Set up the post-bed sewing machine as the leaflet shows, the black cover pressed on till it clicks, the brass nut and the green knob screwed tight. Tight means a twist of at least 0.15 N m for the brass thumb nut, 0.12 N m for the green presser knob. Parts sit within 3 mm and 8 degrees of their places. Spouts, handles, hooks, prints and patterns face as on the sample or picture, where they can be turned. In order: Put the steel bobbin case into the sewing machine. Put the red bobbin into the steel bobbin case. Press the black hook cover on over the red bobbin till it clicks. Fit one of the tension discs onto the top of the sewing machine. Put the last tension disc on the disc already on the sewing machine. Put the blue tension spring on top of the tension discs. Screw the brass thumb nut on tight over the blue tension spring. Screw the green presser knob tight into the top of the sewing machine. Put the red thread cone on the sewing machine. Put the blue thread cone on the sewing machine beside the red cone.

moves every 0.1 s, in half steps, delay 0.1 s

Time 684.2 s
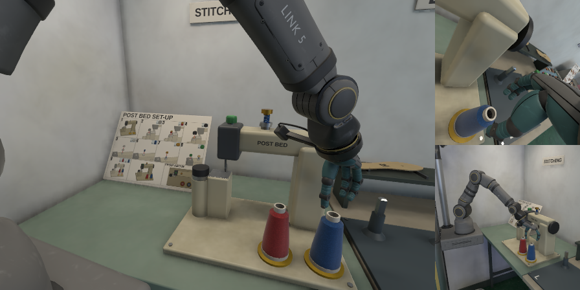C515 R558544337501600500588499547057t513505605i520573606m506574605e475454294

R481430490
R488456495
hold
hold
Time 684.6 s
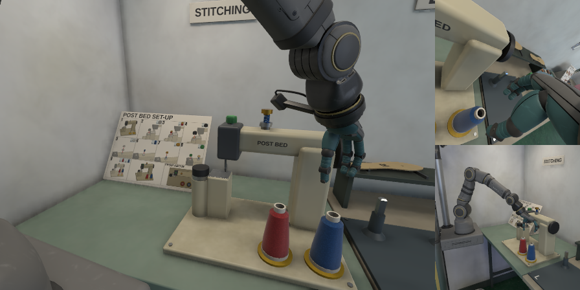C515 R555533335501600500588499547057t513505605i520573606m506574605e469451291

hold
hold
R500500500
hold
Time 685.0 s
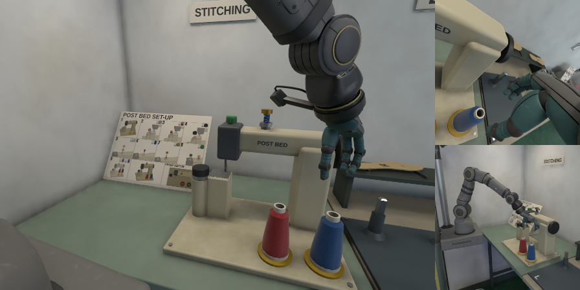C515 R555533335500600500588500547057t513505605i520573606m506574605e469451291

hold
hold
hold
hold
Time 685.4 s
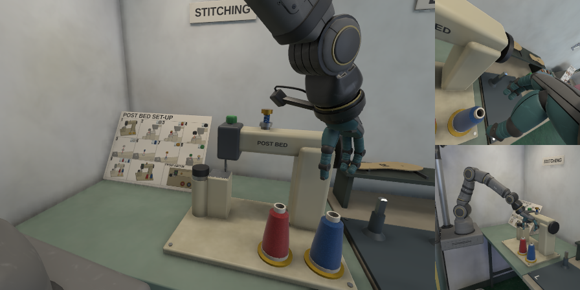C515 R554533335500600500588500547057t513505605i520573606m506574605e469451291

done
